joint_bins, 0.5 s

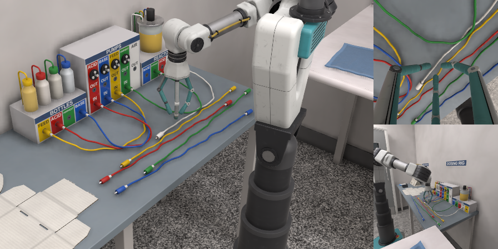R joints 53 63 -81 125 62 -80 -117, 429 -263 828, 0 0 -100, -100 -1 0, 28, tips 0 -20 199, 18 11 199, -18 10 199. Torso joints 428. Base. Camera -275 1092 1795, 37 -75 -55, -89 -46 3

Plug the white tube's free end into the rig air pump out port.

122 103 122 119 114 125 146 41 128 128 128 128 128 128 128 128 128 128 128 128 128
